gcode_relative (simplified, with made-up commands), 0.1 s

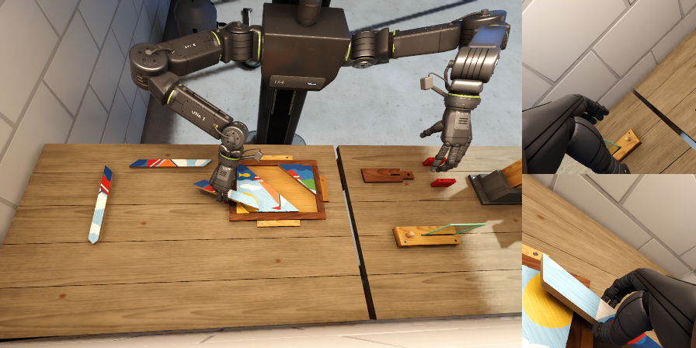R 515 -231 61, 0 0 -100, 93 -37 0, 24, tips 12 19 104, 20 55 106, 6 56 105, -8 34 48, -18 34 43. L 501 278 313, 0 0 -100, -100 0 0, 81, tips 13 10 103, 18 -89 104, 3 -90 105, -11 -90 102, -24 -88 86. Base. Camera 863 -179 826, -48 6 -87, 0 100 7

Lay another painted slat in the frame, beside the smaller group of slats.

T1 G91 G1 X-5.5 Y22.7 Z-0.3 A0.1 B0.1 C-2.4 S9.2
T1 M100 (ring) -1.0 0.9 -0.7
T1 M100 (little) -0.3 0.9 0.0
